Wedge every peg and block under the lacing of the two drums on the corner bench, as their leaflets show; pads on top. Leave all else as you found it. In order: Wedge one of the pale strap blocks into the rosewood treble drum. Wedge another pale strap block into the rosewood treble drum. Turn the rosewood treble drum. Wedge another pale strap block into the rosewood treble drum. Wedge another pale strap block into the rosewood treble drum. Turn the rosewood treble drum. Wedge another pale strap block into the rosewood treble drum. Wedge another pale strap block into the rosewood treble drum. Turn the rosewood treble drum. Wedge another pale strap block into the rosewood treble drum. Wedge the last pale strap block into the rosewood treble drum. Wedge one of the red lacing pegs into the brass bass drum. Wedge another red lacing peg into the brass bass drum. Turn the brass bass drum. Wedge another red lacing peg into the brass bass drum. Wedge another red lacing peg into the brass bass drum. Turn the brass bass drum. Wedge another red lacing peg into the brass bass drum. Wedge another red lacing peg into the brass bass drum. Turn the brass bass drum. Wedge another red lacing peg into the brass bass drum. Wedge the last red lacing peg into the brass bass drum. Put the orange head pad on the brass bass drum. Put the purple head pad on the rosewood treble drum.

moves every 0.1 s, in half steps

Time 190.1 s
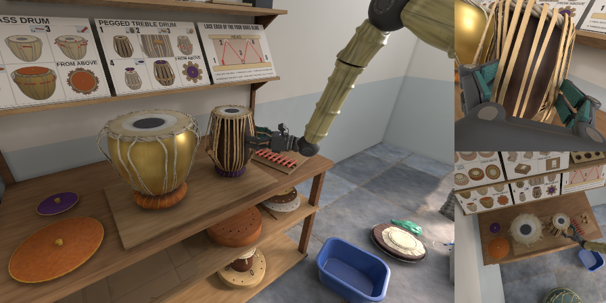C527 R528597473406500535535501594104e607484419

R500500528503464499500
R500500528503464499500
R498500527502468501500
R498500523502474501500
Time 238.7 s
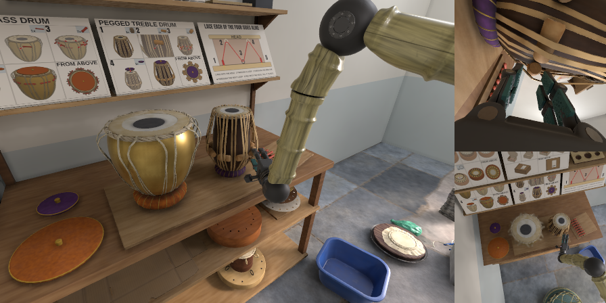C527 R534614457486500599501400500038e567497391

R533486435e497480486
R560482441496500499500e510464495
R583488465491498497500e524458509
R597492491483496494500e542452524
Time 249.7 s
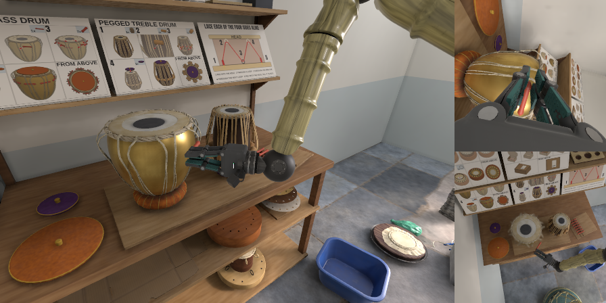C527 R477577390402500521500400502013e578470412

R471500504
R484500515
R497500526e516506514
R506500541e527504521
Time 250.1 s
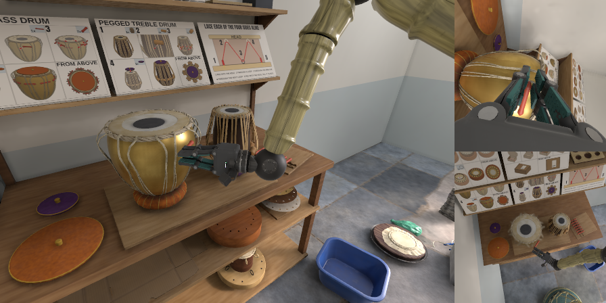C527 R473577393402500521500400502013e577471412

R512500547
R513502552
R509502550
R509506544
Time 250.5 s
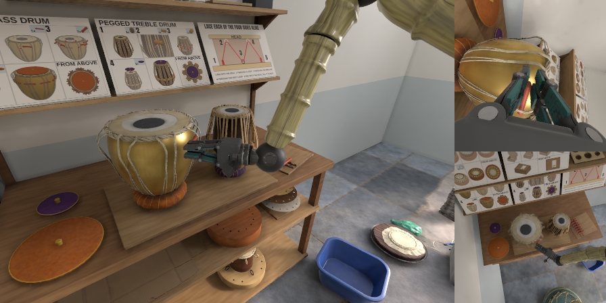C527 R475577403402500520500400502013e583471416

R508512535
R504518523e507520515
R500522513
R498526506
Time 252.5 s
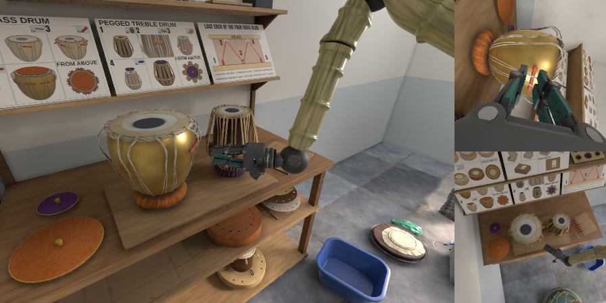C527 R497587412403509524493400507021e593473423

R583536559486512474500e559470509
R581536562486512474500e557468506
R581538564487514472500e554468503
R581538564487514472500e549468499
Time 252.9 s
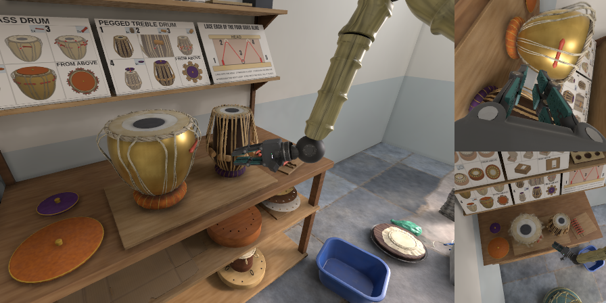C527 R515595426410530531475405518021e606467425

R579536563485514471500e543468494
R580536566485514471500e538468491
R577536567487514472500e529470490
R576538566488514470500e523474489
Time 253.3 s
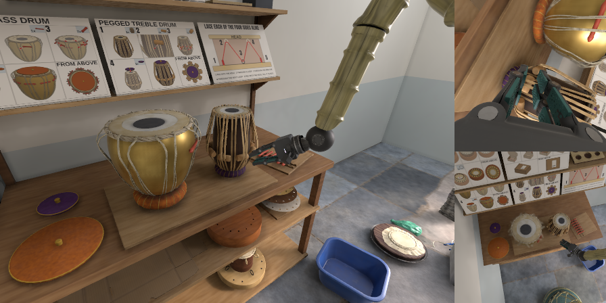C527 R532603440421551535458414530021e615461424

R575536568486514469500
R577536569485514471500
R575534568487514472500
R575536568488514470500e510492497
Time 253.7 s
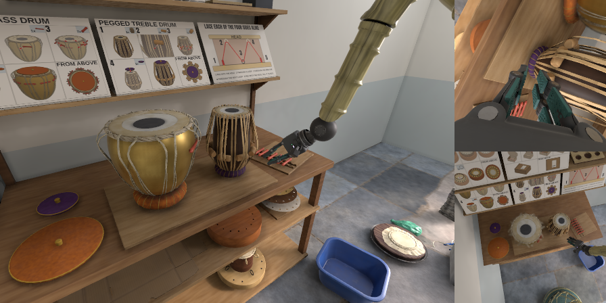C527 R549611455438569536445429544021e620457423

R574536570487512472500e512498502
R575536573485512471500e506504502
R573536572487514472500e500508504
R570532571487514472500e499512508
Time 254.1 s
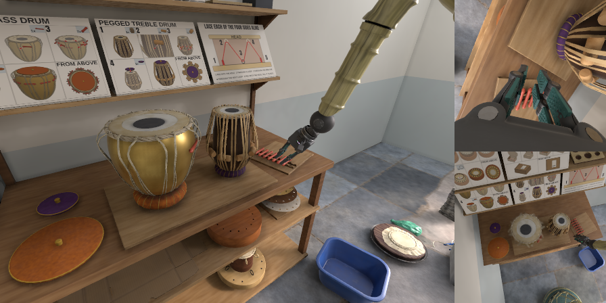C527 R565620471457584532437446556021e624459424

R559526558490512475500e495512509
R543520544492508480500e493512506
R523510524
R506502507500502496500
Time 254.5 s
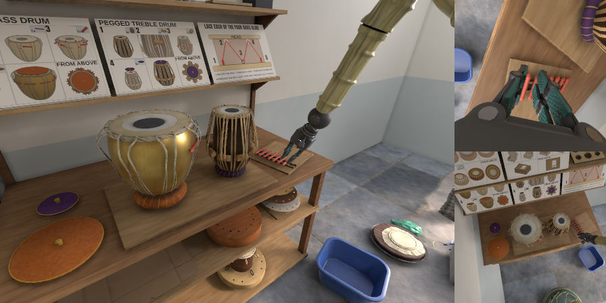C527 R573624480468590530434456562021e625462427

hold
hold
hold
hold
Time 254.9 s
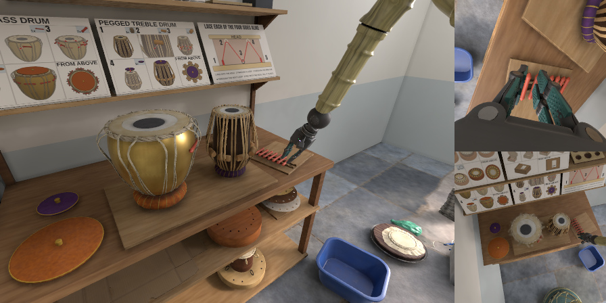C527 R573623479468590530434456562021e623461426

R494514504
R488530510
R487538512
R489536513
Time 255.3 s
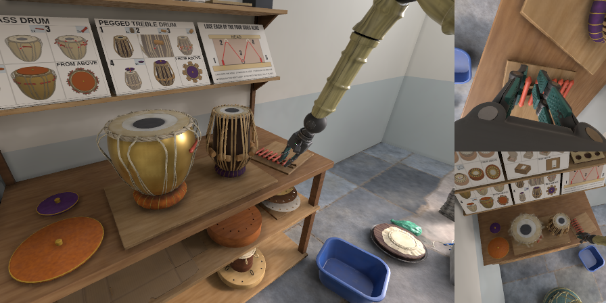C527 R571629481469590530434457562021e620466429

R488530510
R488524508
R494514504
R499504502
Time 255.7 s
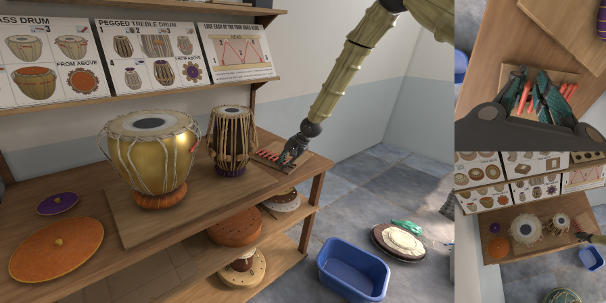C527 R569635483469590530434457562021e618472431

hold
hold
hold
hold
R498498499
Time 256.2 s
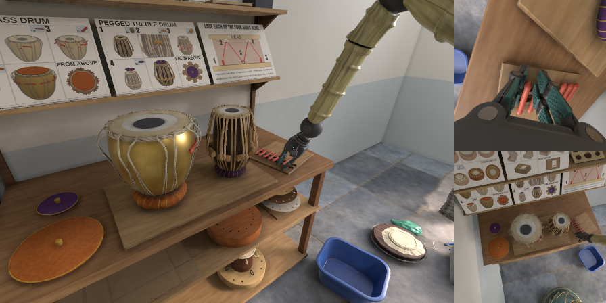C527 R569635483468590530434456562021e618472431

hold
hold
R501498498
hold
R501498498500500500479
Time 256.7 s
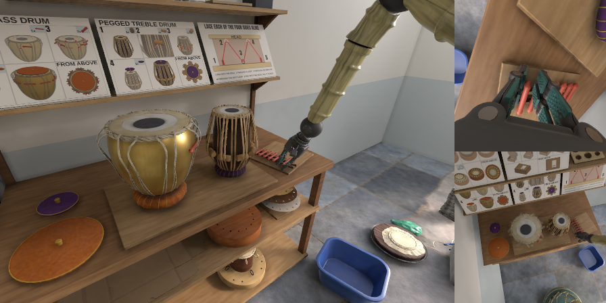C527 R569635483468590530434456562021e618472431

hold
hold
hold
R500494500
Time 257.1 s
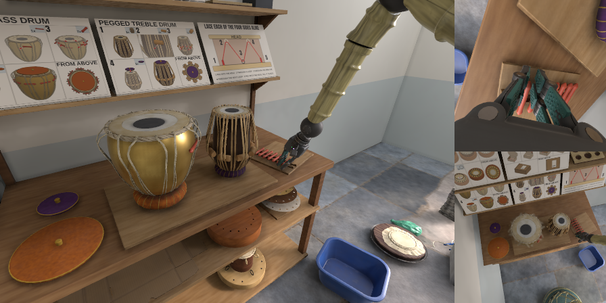C527 R569635483468590530434457562013e618472431

R498472499
R496448494502500501500
R480436473502500505500
R463438450504500508500
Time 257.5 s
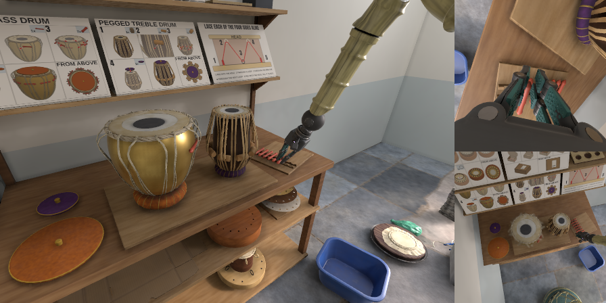C527 R567626481467589531435455561013e619464427

R449452432505502510500
R439464422505502515500
R439472418507502515500e448470462
R441472418507500515500e446474461
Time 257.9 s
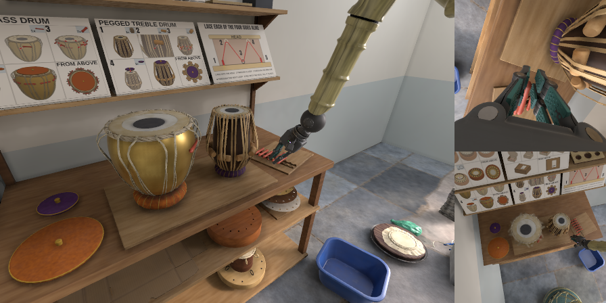C527 R553616463458583536442445560013e608455417

R437470417507500515500e438474454
R431470417508500514500e433476450
R432470419510500514500e430480446
R434470420510498512500e429482439
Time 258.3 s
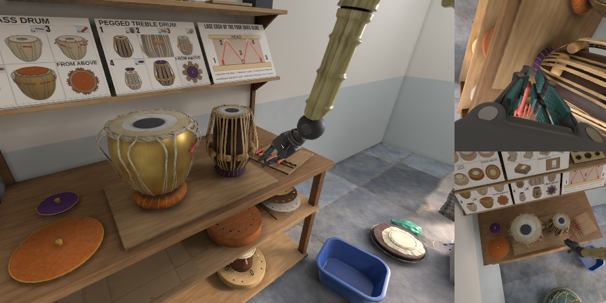C527 R540611447450577540447436556013e593450406

R436470421510498512500e426484434
R433470422512498513500e424486429
R430470423513498511500e423490425
R430470423515500510500e424492416
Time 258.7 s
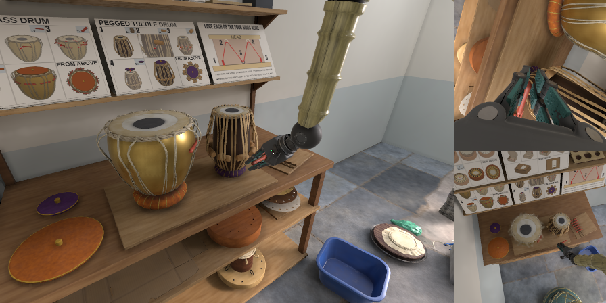C527 R526604430443568546453427550013e576447390

R430468425515500510500e425494410
R427468426517498511500e426498402
R427470428519498511500e429502399
R427470428519498511500
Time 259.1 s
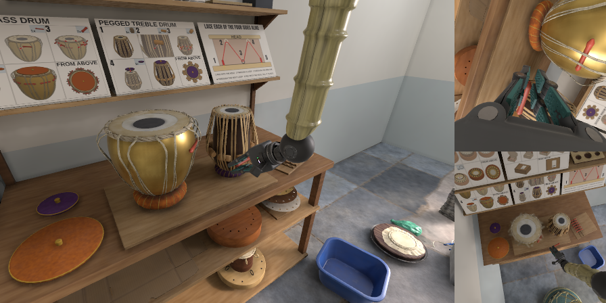C527 R508597411437556555459417538013e560446369

R423468431519500511500
R423468433521500512500e440514386
R420468434523502513500e449518396
R417468437522504515500e465518434
